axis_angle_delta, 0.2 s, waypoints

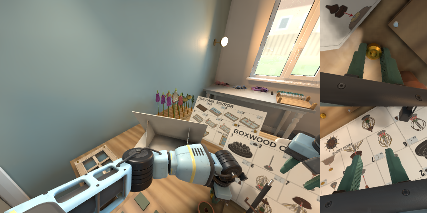R 544 -217 255, 20 2 -98, 48 87 11, 39. L 541 -51 6, 0 0 -100, -97 -25 0, 24. Base. Head 26 26. Camera 199 41 568, 81 40 -43, 44 -90 0

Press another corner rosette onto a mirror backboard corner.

right position: 0.0 0.0 0.0
left position: 0.0 0.0 0.0; gripper: 0.0
base: 0.0 0.0 0.0
head: -0.3 0.0
